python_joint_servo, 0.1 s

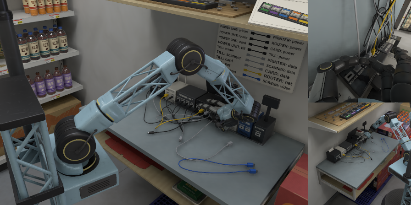R joints 11 53 -1 83 57 71 -145, 826 65 50, 2 79 -61, -19 60 78, 0, tips 0 -14 158, 30 100 173, 0 7 160, -30 100 174. Torso joints 457. Base. Camera -125 -818 851, 47 74 -49, 85 -53 2
arm.servo_j([0.185, 0.918, -0.024, 1.446, 0.995, 1.238, -2.531])
arm.gripper.move(0.000)
arm.move_thumb(0.000, -0.014, 0.158)
arm.move_index(0.030, 0.100, 0.173)
arm.move_middle(0.000, 0.007, 0.160)
arm.move_ring(-0.030, 0.100, 0.174)
torso.move(0.457)
base.move(0.000, 0.000, 0.000)

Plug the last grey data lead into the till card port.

arm.servo_j([0.205, 0.951, -0.003, 1.405, 1.007, 1.283, -2.526])
arm.move_thumb(0.000, -0.002, 0.151)
arm.move_index(0.030, 0.099, 0.174)
arm.move_middle(0.000, -0.010, 0.149)
arm.move_ring(-0.030, 0.099, 0.175)
base.move(0.000, 0.000, 0.001)
